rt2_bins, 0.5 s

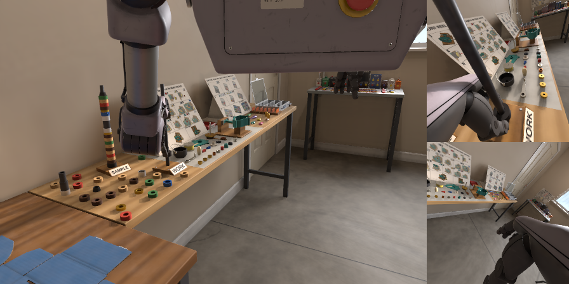R 464 -290 305, 0 0 -100, 100 0 0, 96, tips 15 -12 123, 26 105 124, 5 106 125, -16 106 122, -40 102 103. L 615 311 68, 2 -31 -95, -98 -18 3, 19, tips 15 -22 124, 22 -67 126, 5 -44 69, -11 -41 61, -27 -38 56. Base. Camera -470 116 445, 95 1 -30, 0 -100 -2

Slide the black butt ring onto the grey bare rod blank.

0 128 128 128 128 128 128 0 128 128 128 128 128 128 128 128 128 128 128 128 128 128 128 127 128 100 128 128 128 248 128 130 129 129 127 129 128 127 124 128 127 124 128 127 125 128 128 128
